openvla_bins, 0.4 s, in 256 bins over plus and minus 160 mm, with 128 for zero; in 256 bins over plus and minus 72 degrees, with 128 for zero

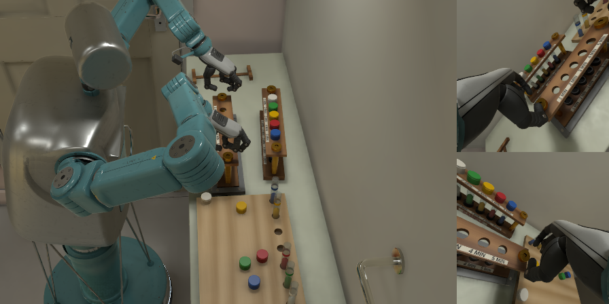R -2 -1 1298, 4 71 70, 97 14 -19, 15, tips 11 26 105, 18 68 107, 7 44 65. L -17 -181 1473, 3 70 71, -97 -14 18, 16, tips 22 -25 106, 18 -68 106, 7 -44 65. Base. Camera 1066, 0 -70 -72

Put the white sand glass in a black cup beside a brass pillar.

128 128 127 128 128 128 50 129 127 129 128 128 128 128 128 132 128 127 128 128 128 128 49 126 128 128 128 127 129 128 128 132 128 128 128
